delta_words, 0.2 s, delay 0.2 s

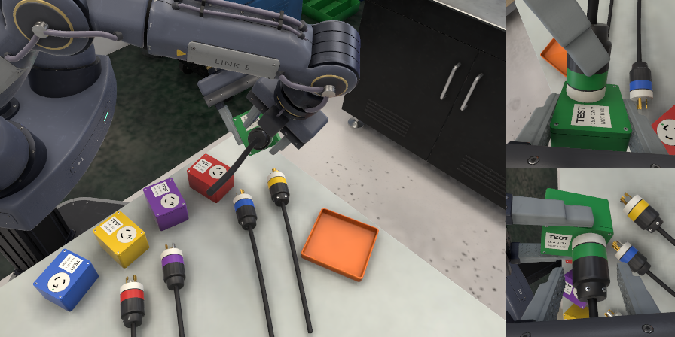R 20 497 499, -33 89 33, 71 46 -54, 52. L 9 535 548, 44 71 -55, -89 41 -19, 60. Camera 696, 0 76 65, 100 -1 0

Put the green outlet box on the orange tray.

R left 5 up 37 near 9 L left 13 down 1 near 8 tipnear 2 cw 1 tipleft 1 close 10
